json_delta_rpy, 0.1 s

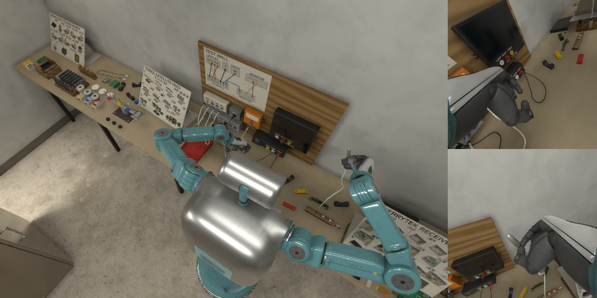R 395 -244 593, 47 62 -63, 78 -62 -2, 0, tips 17 38 106, 19 53 108, 6 46 63. L 413 202 184, -14 -23 -96, -84 54 0, 10, tips 17 -29 106, 18 -65 108, 6 -43 74. Base. Camera -270 -121 1418, 45 29 -84, 55 -83 1

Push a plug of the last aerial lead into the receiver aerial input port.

{"right": {"thumb": {"thumb_x": -1.2, "thumb_y": -3.0, "thumb_z": 2.2}, "index": {"index_x": -1.4, "index_y": 2.7, "index_z": 2.3}}}
